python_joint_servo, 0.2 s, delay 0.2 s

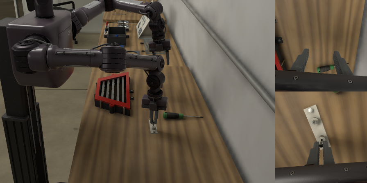R joints 92 -2 -114 67 -69 11 75, 516 38 52, 0 0 -100, 100 -8 0, 8. L joints 121 64 -119 96 -78 9 31, 523 373 209, 18 -3 -98, 98 1 18, 55. Torso joints 780. Base. Camera 597 -1242 845, -11 89 -45, 99 13 2
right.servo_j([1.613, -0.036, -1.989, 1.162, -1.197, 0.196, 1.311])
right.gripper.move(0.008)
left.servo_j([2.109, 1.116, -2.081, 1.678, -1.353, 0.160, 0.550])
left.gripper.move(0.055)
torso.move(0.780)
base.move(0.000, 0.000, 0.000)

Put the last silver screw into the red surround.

right.servo_j([1.734, 0.166, -1.957, 1.523, -1.215, 0.172, 1.273])
right.gripper.move(0.000)
left.servo_j([1.990, 0.950, -2.040, 1.748, -1.296, 0.143, 0.840])
left.gripper.move(0.025)
